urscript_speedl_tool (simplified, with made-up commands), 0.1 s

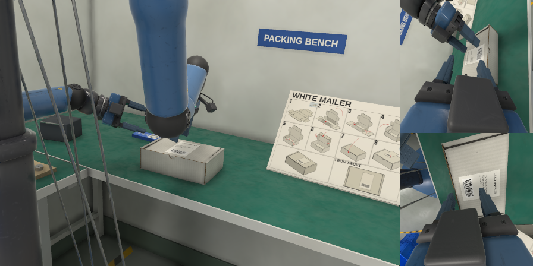R -43 366 1105, -18 98 9, 42 -1 91, 59. L -154 321 1090, 93 32 18, -21 87 -45, 57. Base. Camera 502, 2 31 95, 100 -6 0

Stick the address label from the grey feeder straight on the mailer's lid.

right: speedl(in_tool([0.003, -0.001, -0.014, 0.00, 0.00, 0.00]), a=5)
right: rq_move(93)
left: speedl(in_tool([0.000, 0.000, 0.000, 0.00, 0.00, 0.00]), a=5)
left: rq_move(92)
set_base([0.000, 0.000, 0.00])
